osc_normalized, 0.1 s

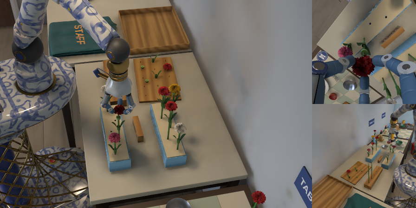R 238 -372 251, -1 0 -100, 100 -9 -1, 35, tips 0 -26 146, 21 12 146, -22 14 146. Base. Camera -184 -1195 1225, 40 57 -72, 84 -54 4

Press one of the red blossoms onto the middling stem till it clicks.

[-0.001, 0.008, -0.011, 0.000, 0.000, 0.000, 0.72, 0.000, 0.000, 0.000, 0.000, 0.000, 0.000, 0.000, 0.000, 0.000, 0.000, 0.000, 0.000]
